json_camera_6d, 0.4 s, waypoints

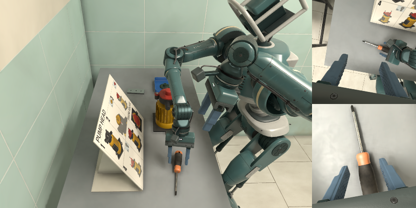R 89 228 979, -5 95 30, -99 -8 10, 56. L 136 39 673, -30 77 57, -2 -60 80, 60. Base. Camera 808, 3 -80 -59
{"right": {"position": [0.089, 0.228, 0.979], "rotation": [-0.116, 0.294, -0.949, -0.992, -0.079, 0.097], "gripper": 0.056}, "left": {"position": [0.136, 0.039, 0.673], "rotation": [-0.954, -0.228, -0.195, -0.021, -0.598, 0.801], "gripper": 0.060}, "base": [0.000, 0.000, 0.000]}

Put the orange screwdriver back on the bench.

{"right": {"position": [0.084, 0.110, 0.947], "rotation": [-0.112, 0.295, -0.949, -0.993, -0.077, 0.094], "gripper": 0.056}, "left": {"position": [0.135, 0.039, 0.673], "rotation": [-0.954, -0.228, -0.195, -0.021, -0.598, 0.801], "gripper": 0.060}, "base": [0.000, 0.000, 0.000]}
